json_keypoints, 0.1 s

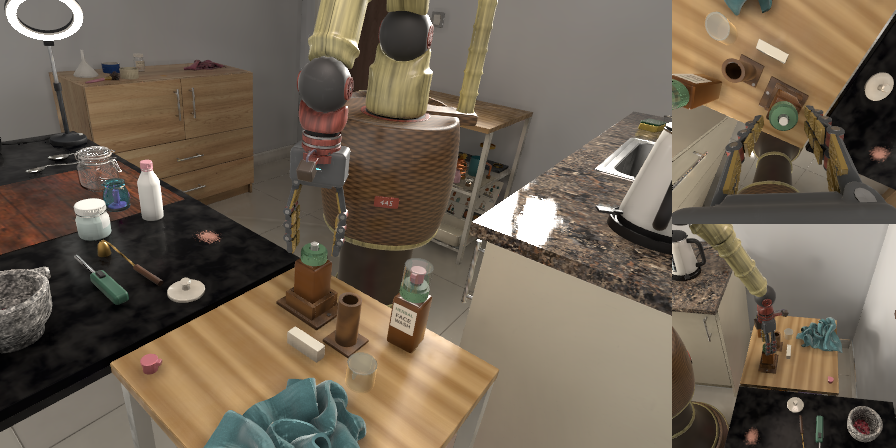R 522 -137 147, 0 0 -100, -10 -100 0, 67. Base. Camera 1220 -60 553, -89 -5 -46, -10 99 8
{"arm": {"points": [521.4, -137.0, 267.2, 525.9, -94.2, 147.1, 517.4, -180.6, 147.4]}, "base": [0.0, 0.0, 0.000]}

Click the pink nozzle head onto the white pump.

{"arm": {"points": [526.6, -142.3, 304.0, 518.3, -100.0, 183.9, 535.5, -185.3, 184.1]}, "base": [0.0, 0.1, 0.000]}
